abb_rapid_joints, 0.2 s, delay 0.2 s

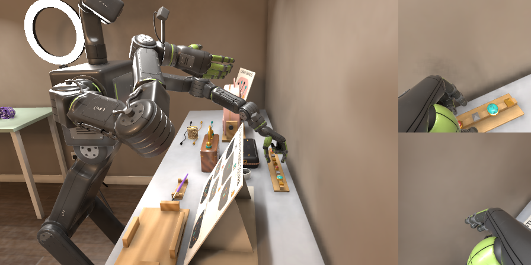R joints 86 38 -51 142 -135 88 -8, 412 -20 508, 45 89 -2, 82 -43 -38, 96, tips 15 -12 123, 21 106 124, 4 106 125, -13 107 122, -28 104 102. L joints 73 35 -91 75 60 -38 59, 632 133 80, 0 -34 -94, -100 0 0, 23, tips 15 -20 125, 15 -74 126, 6 -43 74, -10 -40 66, -21 -39 60. Torso joints 457. Base. Camera 476 -870 577, -14 93 -35, 99 13 -5
T_ROB_R: MoveAbsJ [85.8,37.6,-50.6,142.2,-135.3,88.4,-8.0], vmax, fine, tool0;
T_ROB_R: g_MoveTo 96.0;
T_ROB_R: Set_thumb [14.9,-12.0,123.1];
T_ROB_R: Set_index [21.1,105.6,124.2];
T_ROB_R: Set_middle [3.9,106.3,125.3];
T_ROB_R: Set_ring [-12.5,106.7,121.6];
T_ROB_R: Set_little [-28.2,104.4,102.2];
T_ROB_L: MoveAbsJ [72.9,35.0,-91.0,74.9,59.8,-37.6,59.5], vmax, fine, tool0;
T_ROB_L: g_MoveTo 23.4;
T_ROB_L: Set_thumb [14.6,-20.1,124.7];
T_ROB_L: Set_index [15.0,-74.0,125.7];
T_ROB_L: Set_middle [6.4,-43.2,73.9];
T_ROB_L: Set_ring [-9.6,-40.4,65.9];
T_ROB_L: Set_little [-21.1,-38.9,59.8];
Set_torso [457.2];
Set_base [0.0,0.0,0.0];

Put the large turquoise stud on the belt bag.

T_ROB_R: MoveAbsJ [85.8,37.6,-50.5,142.2,-135.3,88.5,-7.9], vmax, fine, tool0;
T_ROB_L: MoveAbsJ [70.2,30.1,-89.9,68.7,60.8,-33.8,58.6], vmax, fine, tool0;
T_ROB_L: g_MoveTo 23.6;
T_ROB_L: Set_thumb [14.7,-19.9,124.7];
T_ROB_L: Set_index [14.9,-74.0,125.6];
T_ROB_L: Set_middle [6.3,-43.2,73.6];
T_ROB_L: Set_ring [-9.7,-40.5,65.6];
T_ROB_L: Set_little [-20.9,-38.9,59.9];
Set_base [0.0,0.2,0.0];
